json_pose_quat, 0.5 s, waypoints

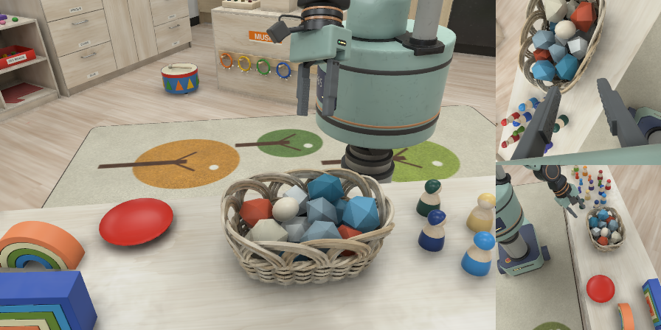R 354 447 175, 19 43 -88, 45 -84 -31, 44. Camera 559 990 450, -15 -83 -53, -98 20 -4
{"arm": {"position": [0.354, 0.447, 0.175], "rotation": [0.195, -0.948, -0.207, -0.142], "gripper": 0.044}}

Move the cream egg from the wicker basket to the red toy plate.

{"arm": {"position": [0.386, 0.531, 0.139], "rotation": [0.024, -0.959, -0.063, -0.276]}}
